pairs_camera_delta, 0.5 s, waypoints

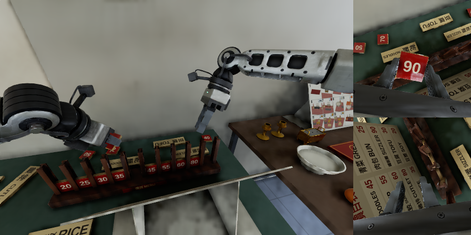R 74 29 430, -38 90 22, 1 -24 97, 30. L -203 65 406, 10 38 92, 94 26 -21, 49. Base. Camera 498, 0 -86 -51

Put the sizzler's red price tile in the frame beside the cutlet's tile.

R: position x=-6 y=+6 z=-47 rotation rx=-25.0 ry=+3.6 rz=+18.8 | L: position x=+173 y=+9 z=-39 rotation rx=+13.4 ry=+11.1 rz=+17.3 grip=-13 | base forward=+0 left=+0 turn_left=+0.0
